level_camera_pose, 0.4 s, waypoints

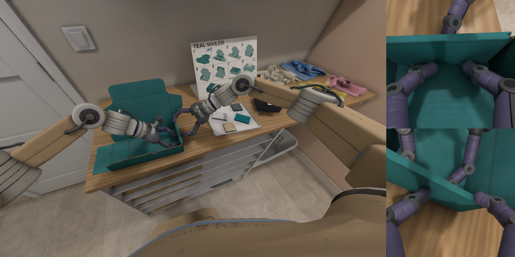R -61 424 374, -77 63 -12, -49 -46 74, 55, tips 0 -35 146, 0 37 144. L -80 457 332, 69 69 23, 31 0 -95, 30, tips 0 23 146, 0 -24 146. Base. Camera 481, 0 76 65, 100 0 0
R485606344423563488451454574055t500500500i500500500 L480614333569569523531500405030t500500500i500500500 B500500500

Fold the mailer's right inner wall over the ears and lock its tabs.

R484610343429570492449458575051t500498501i500499504 L480615333570567523531500405032t500501500i500501500
